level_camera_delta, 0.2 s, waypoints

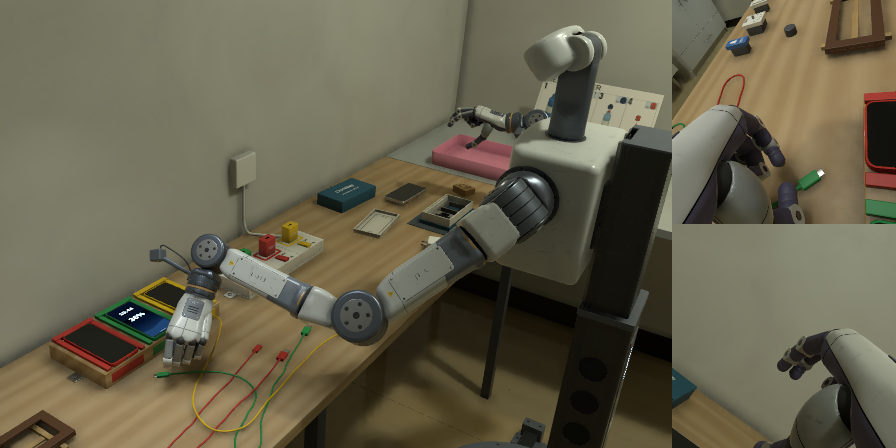R 403 673 2026, -66 70 27, -65 -71 27, 69, tips 15 5 124, 23 88 126, 6 89 125, -10 40 66, -22 40 59. L -279 860 1126, -27 96 -3, 3 4 100, 7, tips 18 -31 107, 18 -63 108, 7 -44 74, -10 -40 66, -22 -39 60. Base. Camera 894, 2 44 90, 100 -5 0

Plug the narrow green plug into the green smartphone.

R500500500500500499499t499501500i500500500m500501500r500501500l500500500 L502507501500480505501t500500500i500500500m500500500r500499499l501500500 B500500500
